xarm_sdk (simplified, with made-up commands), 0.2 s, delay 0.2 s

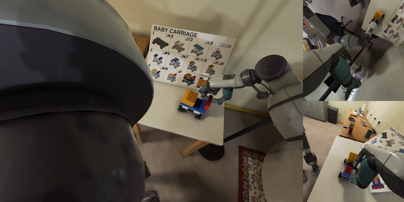R 498 240 884, -15 -13 -98, -58 82 -2, 2, tips 24 41 133, 27 72 135, 9 55 79. L 613 270 1408, 90 -3 -44, 36 63 69, 53, tips 22 -8 153, 21 -108 154, 9 -54 93. Base. Head 67 62. Camera 130 60 1445, 18 44 -88, 92 -38 0
right.set_servo_cartesian([498.3, 239.7, 883.6, -178.8, -11.6, -144.9])
right.set_gripper_position(12)
right.move_thumb(23.7, 41.5, 133.2)
right.move_index(26.9, 71.8, 135.3)
right.move_middle(8.6, 55.3, 79.4)
left.set_servo_cartesian([613.0, 270.2, 1407.6, 122.2, 34.9, 108.0])
left.set_gripper_position(380)
left.move_thumb(21.5, -7.5, 153.0)
left.move_index(21.3, -108.1, 154.3)
left.move_middle(8.9, -54.1, 92.5)
base.move(0.0, 0.0, 0.0)
head.move(67.5, 61.6)

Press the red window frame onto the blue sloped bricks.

right.set_servo_cartesian([497.0, 239.1, 881.6, -178.8, -11.6, -144.9])
right.set_gripper_position(0)
right.move_thumb(24.4, 48.4, 130.0)
right.move_index(28.2, 65.4, 132.0)
right.move_middle(8.6, 54.8, 80.1)
left.set_servo_cartesian([612.9, 270.3, 1407.8, 122.2, 34.9, 108.0])
left.set_gripper_position(381)
left.move_thumb(21.5, -8.0, 153.0)
left.move_index(21.4, -108.7, 154.2)
left.move_middle(8.9, -54.1, 92.6)
base.move(-0.1, 0.1, 0.0)
